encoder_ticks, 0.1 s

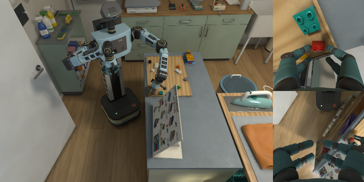R joints 110 47 -78 105 111 -111 -26, 415 -179 1145, 0 0 -100, 0 100 0, 19, tips 19 -18 109, 19 17 109, -19 17 109, -19 -17 109. L joints 84 23 -93 62 -74 90 -23, 519 109 891, -30 -16 -94, 48 -87 0, 41, tips 19 28 131, 19 -28 131, -19 -29 131, -19 28 131. Torso joints 683. Base. Camera 1356 -494 2037, -59 32 -75, 50 86 -3
3296,2584,1163,3244,3313,782,1748,19,19,-18,109,19,17,109,-19,17,109,-19,-17,109,3003,2305,985,2752,1207,3070,1790,41,19,28,131,19,-28,131,-19,-29,131,-19,28,131,683,0,0,2048

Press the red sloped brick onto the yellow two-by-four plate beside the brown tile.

3296,2584,1163,3244,3313,782,1748,19,19,-18,109,19,17,109,-19,17,109,-19,-18,109,3003,2305,985,2752,1207,3070,1790,34,19,22,131,19,-22,131,-19,-23,131,-19,21,131,683,0,0,2048
